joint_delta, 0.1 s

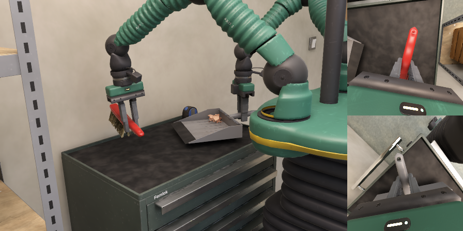R joints 34 44 58 122 -56 46 1, 418 -111 60, 1 0 -100, -87 50 -1, 22. L joints 24 37 1 88 4 58 -42, 504 368 123, -3 -8 -100, 28 95 -9, 21. Torso joints 773. Base. Camera -398 1002 474, 71 -65 -28, -68 -73 -4

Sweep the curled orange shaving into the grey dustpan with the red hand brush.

R433468491533527466701478 L502498501503502496497479 B500500500
